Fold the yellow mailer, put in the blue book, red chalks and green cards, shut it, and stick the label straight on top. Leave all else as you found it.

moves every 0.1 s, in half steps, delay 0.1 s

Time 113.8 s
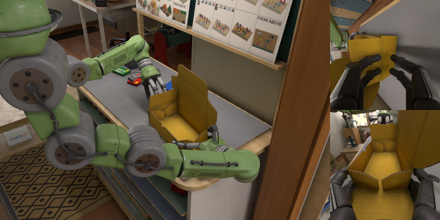C534 R522670451451528582586500551124t518420640i518560648m482560647r482420641e484621383 L492661499537564433469577556018t518519647i518485645m482486645r482519646e415619486

L512506472500500500500i500494503m500494503
L513504470516500509500i500491504m500492504
L513504468529498517500i500488505m500489504
L510506472523498515500i500485506m500486505
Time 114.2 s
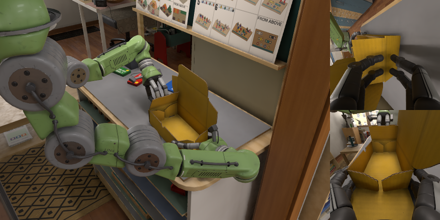C534 R522670451451528582586500551124t518420640i518561647m482560647r482420641e484621383 L494660497535571438467571562016t518519647i518488644m482488644r482519646e415619483

Li500485506m500486505
Li500485505m500486504
Lm500499500
Lm500505499
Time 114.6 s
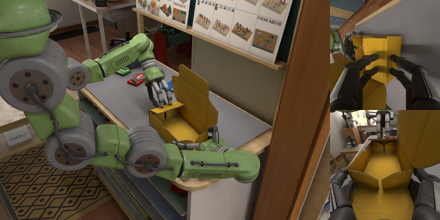C534 R522670451451528583586500551124t518420640i518561647m482560647r482420641e484622383 L495661495532574441464567565030t518519647i518474649m482474649r482519646e416619482

Li500499500m500506498
Li500505498m500507498
Li500508498m500508498
R498498499500500500500 Li500507498m500508498
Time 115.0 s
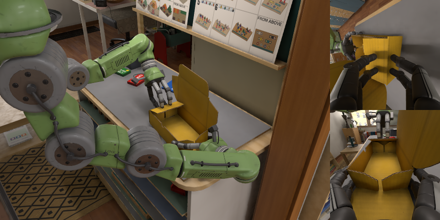C534 R522670451451528583586500551124t518420640i518561647m482560647r482420641e484621383 L495661494533574441465567565028t518519647i518475648m482477647r482519646e416619481

L498502501i500507498m500508498
Li500507498m500508498
Li500506498
hold
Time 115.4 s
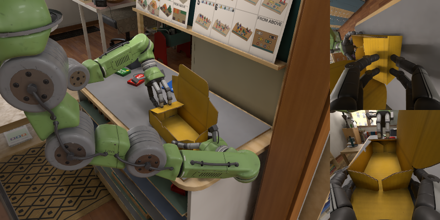C534 R522670451451528582586500551124t518420640i518561647m482561647r482420642e484621383 L495661495533574441465567565023t518519647i518480647m482481647r482519646e416619482

R498500501t500503502i500495501m500481502r500518506 L496502501503500503500i500504499
R498502501t500499500i500499500m500500501r500500501 L495502503507500504500
R496504501i500501500m500501500r500499499 L495500503510498507500
R496502501t500499500i500502500m500501500r500499499 L494500505510498507500
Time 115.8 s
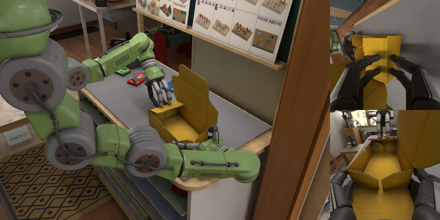C534 R522670451451528583586500551126t518419640i518562647m482562648r482418641e484621383 L495660495531577444463564568022t518519647i518482646m482482646r482519646e416619481

Rt500498500i500502500m500501500r500499498 L494500505508498507500
R498500499t500498500i500502500m500502500r500498498 L495502503505500504500i500502500
Rt500499502i500509500m500510500r500491495 Lm500503499
R498498499t500504504i500513498m500513498r500490495
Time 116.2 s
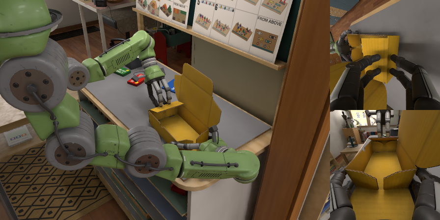C534 R522670451451528583586500551126t518414639i518570647m482568647r482415638e484622383 L494660496530579447462561570022t518519647i518482646m482484646r482519646e416618481

Rt500508506i500511498m500509498r500493497 Li500502500m500501500
R498498499t500511506i500506498r500499499
Rt500510505i500498501r500505504 Lm500499501
Rt500505503i500495502r500511508 Lm500499501
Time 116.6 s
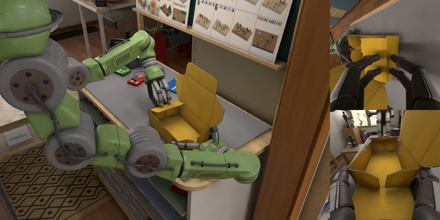C534 R522670451450527582586500551126t518421644i518581644m482577645r482410636e484621383 L494660496529579447462561570022t518519647i518481647m482484646r482519646e416618481

Rt500500499i500495502r500512508 Lm500498501
Rt500501500i500492503m500496502r500501501
Rt500510503i500482506m500484505r500508502 L499508498501498502500m500498501
Rt500519506i500471507m500472507r500519505 L500516492501496502500m500497501
